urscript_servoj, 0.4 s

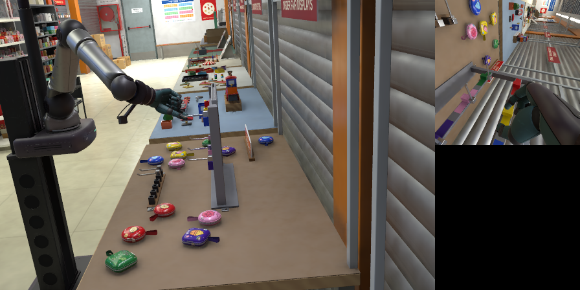R joints 47 40 -2 78 -113 -80 -5, 577 -289 283, 83 0 -56, -1 100 -1, 18, tips 15 24 125, 15 69 126, 6 44 74, -10 40 66, -22 39 60. Torso joints 674. Base. Camera 702 -1714 617, -1 95 -30, 100 -1 -9
servoj([0.8230, 0.7020, -0.0414, 1.3597, -1.9720, -1.3879, -0.0818])
rq_move(208)
set_thumb([0.015, 0.024, 0.125])
set_index([0.015, 0.069, 0.126])
set_middle([0.006, 0.044, 0.074])
set_ring([-0.010, 0.040, 0.066])
set_little([-0.022, 0.039, 0.060])
set_torso([0.674])
set_base([0.000, 0.000, 0.0000])

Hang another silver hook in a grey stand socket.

servoj([0.8477, 0.6420, -0.0373, 1.7888, -1.9024, -1.2636, -0.4492])
set_thumb([0.015, 0.024, 0.124])
set_index([0.015, 0.068, 0.125])
set_base([0.000, 0.000, -0.0001])
